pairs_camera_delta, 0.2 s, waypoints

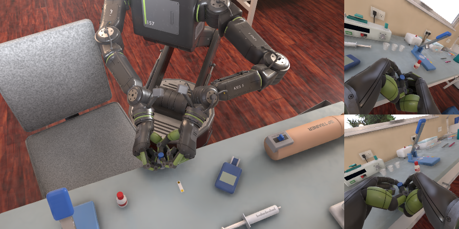R -20 144 805, 65 76 6, -55 52 -65, 8, tips 18 32 106, 18 65 107, 6 45 62, -10 43 56, -22 41 51. L -37 125 788, -80 55 25, -29 -71 65, 3, tips 17 -34 106, 18 -60 107, 6 -43 68, -9 -40 61, -21 -40 55. Camera 720, -1 -65 -76

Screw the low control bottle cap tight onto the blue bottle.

R: position x=+2 y=+0 z=+0 rotation rx=-0.6 ry=+0.0 rz=+0.1 grip=-8 thumb thumb_x=+1 thumb_y=+10 thumb_z=-5 index index_x=+2 index_y=-10 index_z=-4 middle middle_x=+0 middle_y=-1 middle_z=+1 ring ring_x=+0 ring_y=+0 ring_z=+0 little little_x=+0 little_y=+0 little_z=+1 | L: position x=+0 y=+1 z=+1 rotation rx=+0.4 ry=+6.9 rz=+8.3 grip=-3 thumb thumb_x=+1 thumb_y=-8 thumb_z=-4 index index_x=+2 index_y=+8 index_z=-4 middle middle_x=+0 middle_y=+0 middle_z=-2 ring ring_x=+0 ring_y=+0 ring_z=-2 little little_x=+0 little_y=+0 little_z=-1
